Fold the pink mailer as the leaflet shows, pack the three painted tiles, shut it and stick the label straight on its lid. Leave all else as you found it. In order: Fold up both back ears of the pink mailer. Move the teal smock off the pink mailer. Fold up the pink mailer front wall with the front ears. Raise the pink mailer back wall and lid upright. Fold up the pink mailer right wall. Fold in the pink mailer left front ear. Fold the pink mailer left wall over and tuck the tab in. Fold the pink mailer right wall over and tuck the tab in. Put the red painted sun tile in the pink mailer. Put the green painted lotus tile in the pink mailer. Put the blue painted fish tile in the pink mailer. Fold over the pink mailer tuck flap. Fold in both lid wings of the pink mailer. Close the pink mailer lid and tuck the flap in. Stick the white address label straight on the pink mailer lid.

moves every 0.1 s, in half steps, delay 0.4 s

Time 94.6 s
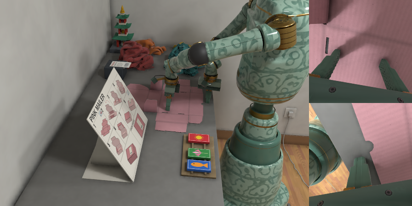C530 R569715623500600500404500527000e589661692 L520714611495600501514499599078e544621552

hold
hold
R498504501
R498506501
R500504500
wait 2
R488502502
R478500505
R476500503
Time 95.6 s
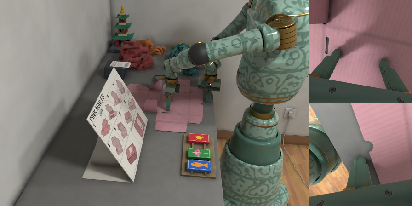C530 R569715623500600500404500527000e589661691 L520714611495600501514499599078e544621553

R482500503496500501500
R486498502485500507500
R488496502472500511500
R489496504466496513500
R490494503466490513500
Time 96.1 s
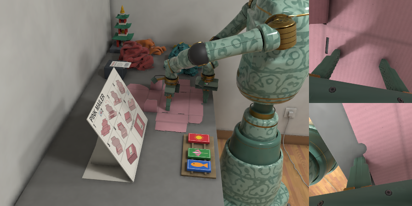C530 R566715623501600499404501527000e588661692 L520714611494600501514499599078e544621553

R490494503471482509500e534500544 L503514497
R493494504479474506500
R495490504490474503500
R493486504499478503500
R490482503501486502500
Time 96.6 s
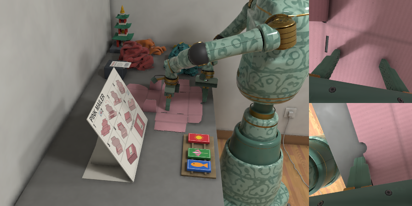C530 R565714623495596471402501519000e598662705 L519714611494600502514499599078e544621552

R488478502
R484474503501502502500
R482474501499504503500
hold
R490494501
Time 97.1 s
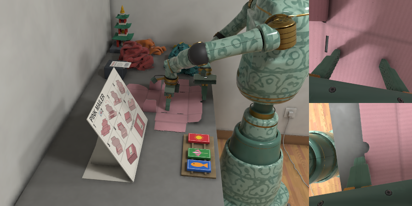C530 R564711624500594466400501502000e596659707 L519714611494600501513499599078e544621553

R492496500
hold
hold
R480484502503506501500
R468470504505512503500
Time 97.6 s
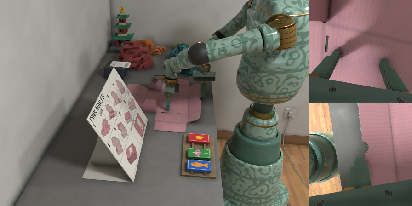C530 R563707624500594466400501504000e594658708 L519714611494600501513499599078e544621553

R456466505509516501500
R448472508513514500500
R440482514515508502500
R436496522517504501500
R434508531513502500500
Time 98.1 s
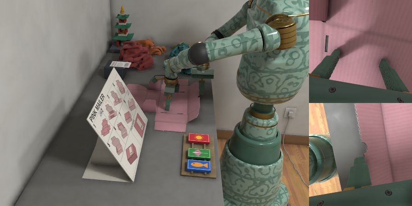C530 R559702625498595469401501511000e590655707 L519714611494600502514499599078e544621552

R441508533
R446512535
R449518532
R455522524
R464526518
